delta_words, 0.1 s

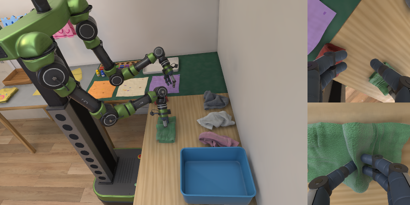R -90 1013 904, 2 100 5, 1 -5 100, 6, tips 0 -11 144, 12 12 146, -12 12 146. L -25 899 1176, 9 99 -15, 48 -17 -86, 40, tips 0 29 145, 12 -28 146, -12 -28 147. Base. Camera 1062, -11 66 74, 99 17 0

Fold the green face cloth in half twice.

R up 19 near 2 tipaway 1 ccw 3 tipright 2 close 6t500506498i500494498m500495499 L right 0 open 1t500500500i500499500m500499500 B500500500
